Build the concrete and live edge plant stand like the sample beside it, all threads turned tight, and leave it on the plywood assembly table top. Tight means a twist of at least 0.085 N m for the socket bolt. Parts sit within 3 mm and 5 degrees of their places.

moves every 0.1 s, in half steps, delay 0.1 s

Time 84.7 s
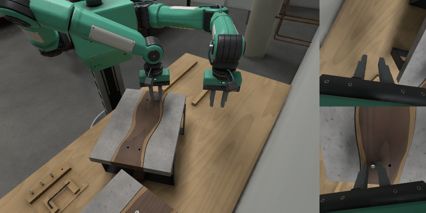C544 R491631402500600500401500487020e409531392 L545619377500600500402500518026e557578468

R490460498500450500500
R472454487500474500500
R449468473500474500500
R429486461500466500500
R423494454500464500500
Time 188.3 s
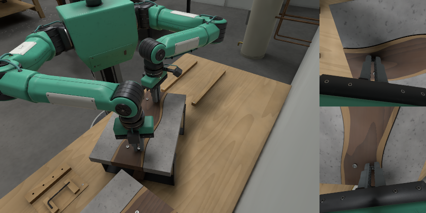C544 R478632344500600500600500492009e387573366 L491632402499600500438499421008e556589467

R496498500500616502500 L500500502498614500500
R496498500500618502500 L500500502500614500500
R496498500498618502500 L500500502500614500500
R496498500498616502500 L500500502500616500500
R496498502500616500500e508484504 L500500502498616500500
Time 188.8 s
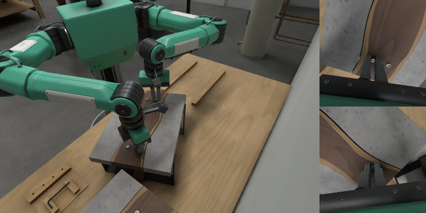C544 R478633344500600500543500410009e387570366 L491632402499600500401499513008e556590466

R496498502500616500500 L500500502500614498500
R496498502500616502500 L500500502500614498500
R496498502500616502500 L498500502500614500500
R496498502500616502500 L498500502500614500500
R496498504500616502500 L498500502500614500500
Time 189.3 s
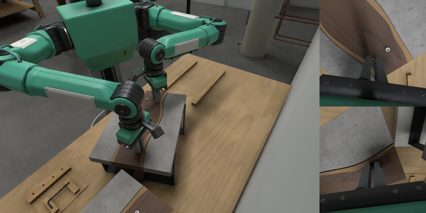C544 R478633343501600500443501418009e388566367 L491632401499600500462500593008e556591466

R496498504500618502500e512480508 L498500504500616500500
R498498504500616502500 L498500504498616500500
R498498504500618502500 L498500504498616500500
R498498504500614500500 L498500504500614498500
R498498504500616500500 L498500504500616498500
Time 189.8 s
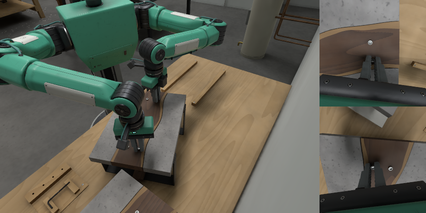C544 R478633343500600500400500508009e389561369 L491632401499600500560501580008e556591466

R498498504500616500500 L498500504500616500500
R498498504500614502500e516480510 L498500504500614500500
R500498504500614500500 L498500504500614500500
R500498504500614500500 L500500504502614500500
R500496504500608500510 L500500504502608498510
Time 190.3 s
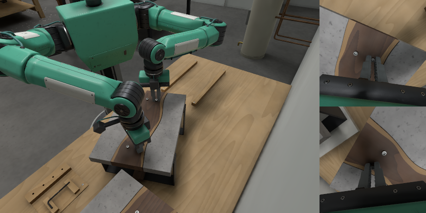C544 R478633343500600500457500590009e390555371 L491632401499600499599500488008e556592466

R500496502500566500500 L500500504500568498500
R500496502500526500500 L500500504500526500500
hold
L498498500
L498498500500500500500
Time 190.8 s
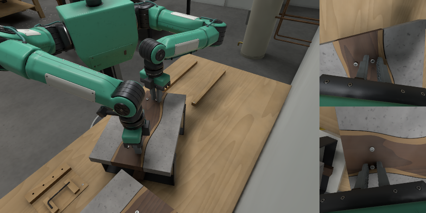C544 R478633344500600500507500600019e392553373 L491632402499600500580500440018e556592466

hold
hold
R498498502500456500500 L498498502500456500500
R498498502500412500500 L498498502500414500500
R498500502500394500500e500522492 L498500502500394500500e500494500
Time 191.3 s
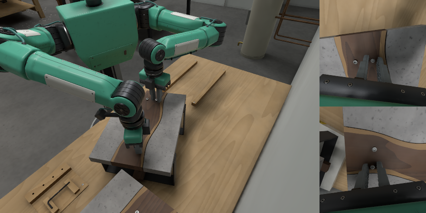C544 R478632343500600500486500599019e391553372 L491632402499600500591501458018e556592466

R500500502500394500500 L500500502500394500500
R500498502500394500500 L500498502500392500500
R498498502500394500500 L500496502500394500500
R498498502500392500500 L498498502500394502500
R500498502500392500500 L500498502500394502500
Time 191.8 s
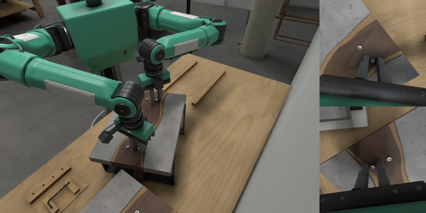C544 R478633343500600500410500544019e390559370 L491632402500600500586500551018e556591466

R500498502500394500500 L500498502500394500500
R498500502500394500500 L500498502500392500500
R498498502500392500500e502516496 L498498502500392500500
R498498502500392500500 L498498502500392500500
R500498502500394500500 L500498502500394500500
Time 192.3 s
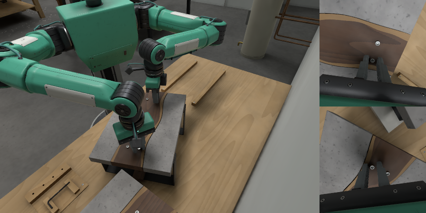C544 R478633343500600500413500450019e388563368 L491632402499600500506500600018e556591466

R500498502500394500500 L500500502500394500500
R500498502502394500500 L500500502500392500500
R498498502502392500500 L498498502500392500500
R498500502500392498500e502514496 L498498502500394500500
R498498502500392498500 L500498502500392500500
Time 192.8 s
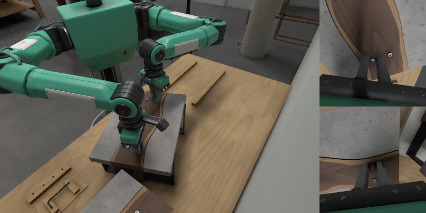C544 R478633343500600500492500400019e388568367 L491632402499600500421499561018e556591466

R498498502500394500500 L500498502500394500500e502494500
R500498502500394500500 L500498502500394500500
R500498502500392500500 L498498502500392500500
R498498502500392500500 L498498502500392500500
R498498502500394500500 L498498502500394500500
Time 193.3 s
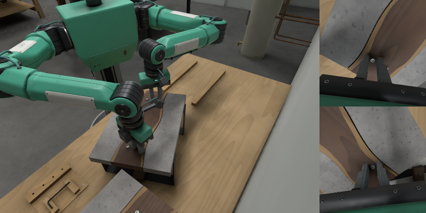C544 R478633343500600500578500438019e387571366 L491632402499600500405500469018e556590466

R500498502500394500500e506510500 L500498502500394500500
R500498502500394500500 L500498502500394500500
R500498502500392500500 L500498502500392500500
R498498502500392500500 L498498502500392500500
R498500502500392500500 L498500502500394500500
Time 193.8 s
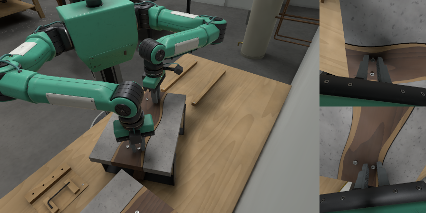C544 R478633343500600500595500530019e387573366 L491632402499600500472500404018e556589466

R500498502500394500500e508506500 L500500502500394500500e502494498
R500498502500400500500 L500498502500400500500
R500496504500436500500 L500498502500436500500
L498498502500474500500
R500498502500496500500
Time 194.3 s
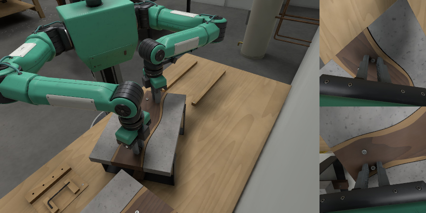C544 R478633343500600500548500588019e386575365 L491632402500600500547500412018e556588466

R500498502500500500481 L500498502500500500482
hold
hold
hold
R498498500500508500500 L500498502500508500500
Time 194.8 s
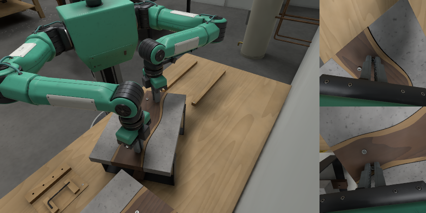C544 R478633344500600501548499588008e387575365 L491632401499600500547500412008e556588466

R498498500500546500500 L500498502500548500500
R498498500498588500500 L500498502498590500500
R498498500498610500500 L500500502498610500500
R498498500500618500500e508490502 L500500502500614500500
R498498500500618502500 L500500502500614498500
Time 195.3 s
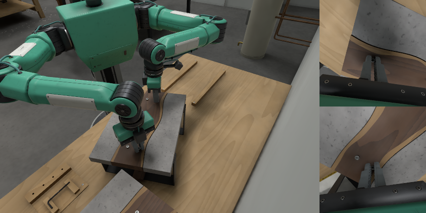C544 R478633344501600501590499544008e386575365 L491632402499600500485500401008e556589467

R498498500498616502500 L500500502498614498500
R498498500498616500500 L500500502498616500500
R496498500498616500500 L500500502500614500500
R496498500500616502500e508488504 L498500502500614498500
R496498500500614502500 L498500502498614498500
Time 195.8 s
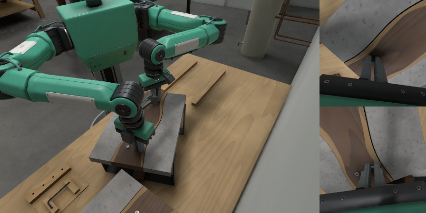C544 R478633344501600500583500444008e387572366 L491632402499600500407499462008e556590466

R496498500498616502500 L498500502498616500500
R496498500498616500500 L498500502500616500500
R496498500500616500500 L498500502500614500500
R496498502500616502500e510482506 L498500502500614500500
R496498502500616502500 L498500502500614500500
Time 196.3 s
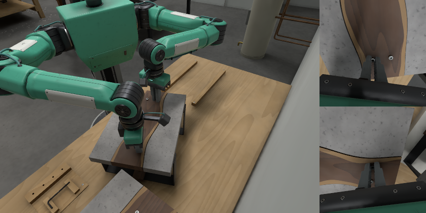C544 R478633343501600501492501400008e387569367 L491632402499600500421499562008e556591466

R496498502500614502500 L498500502500614500500
R496498502500616502500 L498500502500616500500
R496498502500614502500 L498500502500614500500
R496498502500616502500 L498500502498616500500
R496498504500616502500 L498500502498616500500
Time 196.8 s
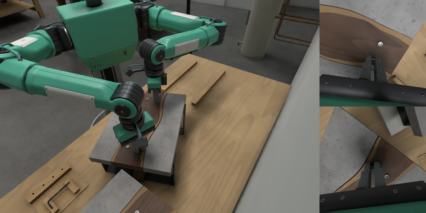C544 R478633343501600501410501455008e388564368 L491632401499600500513500599008e556591466

R498498504500618502500e512482508 L498500502500616500500
R498498504500614502500 L498500502500614498500
R498498504500614500500 L498500502500614500500
R498498504500614500500 L498500502500614500500
R498496504500616502500e516480510 L498500502500614500500
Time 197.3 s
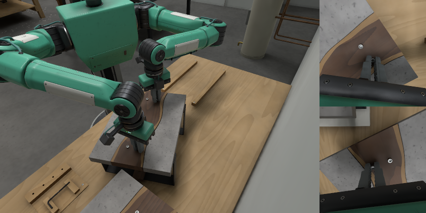C544 R478633343501600500417501556008e389560369 L491632401499600500592501538008e556592466

R498496504500614502500 L498500502498614500500
R500496504500614500500 L498500502498616500500
R500496502500606500510 L498500502500608498511
R500496502500568500500 L498500502500568498500
R500498502500528500500 L500500502500526500500
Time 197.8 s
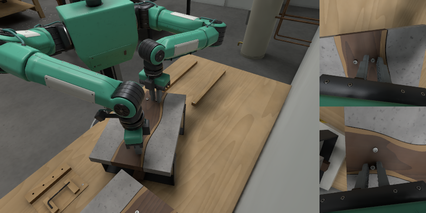C544 R478633343500600500501500600018e391554372 L491632401500600500583500444019e556592466

hold
hold
R498498502
hold
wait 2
R498498502500456500500 L500498502500454500500
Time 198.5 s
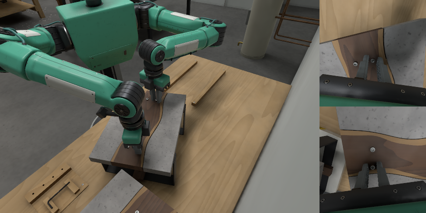C544 R478633343500600500506500600018e392554372 L491633401499600500580501440019e556592466

R498498502500412500500e502516494 L498498502500408500500e500494500
R498498502500394500500 L498498502500390500500
R500498502500392500500 L500498502500388500500
R500498502500392500500 L500498502500386500500
R498498502500392500500 L500498502500386500500
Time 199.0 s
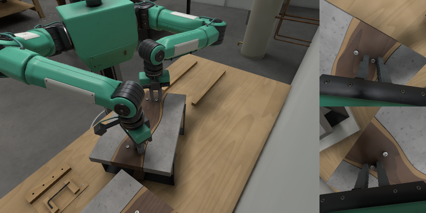C544 R478633343500600500433500574018e390557371 L491632402500600500598500519019e556591466

R498500502500394500500 L498498502500388500500
R500498502500392500500 L498498502500386502500
R500498502500392500500 L500498502498386502500
R498498502500392500500 L500498502500386500500
R498500502500392500500 L498498502500388500500
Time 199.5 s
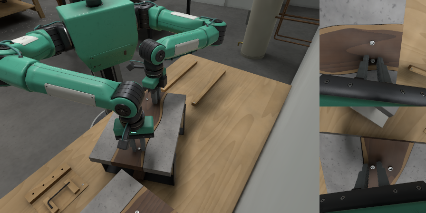C544 R478633343500600500401500485018e389562369 L491632402499600500534500594019e556591466

R498498502500392500500e504516496 L498498502500388500500
R500498502500394500500 L500498502500388500500
R500498502500392500500 L500498502500386500500
R498498502502392500500 L500498502500386500500e502494500
R498498502500390500500 L500498502500386500500
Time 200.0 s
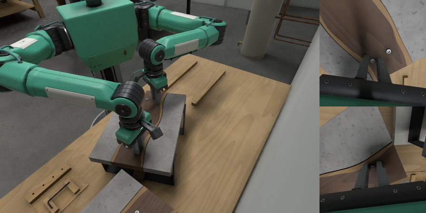C544 R478633343500600500448500414018e388566367 L491632402500600500446500584019e556591466

R500498502500394500500 L500498502500388500500
R500498502500392500500e504512498 L498498502500386500500
R500498502502390500500 L498498502500384500500
R498498502500392500500 L498498502500386500500
R498498502500394500500 L500498502498388500500
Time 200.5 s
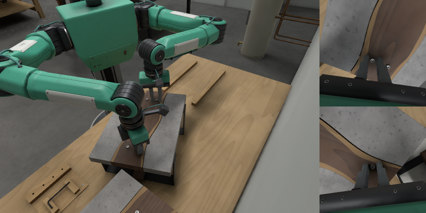C544 R478633343500600500552501415018e387570366 L491632402500600500401500485019e556590466

R500498502500394500500 L500498502498388500500
R500498502502392500500e506508500 L500498502500386502500
R500498502502392500500 L500498502500386502500
R498498502500390500500 L500498502500386500500
R498498502500392500500 L498498502500394500500
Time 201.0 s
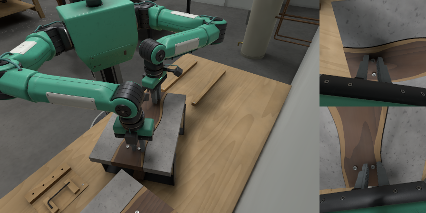C544 R478633343500600501600500495018e387572366 L491632402499600500461499408019e556590467

R498498502500392500500 L498498502500432500500
R500498502500400500500
R500498502500436500500
R500498502500476500500
L500498502500500500500
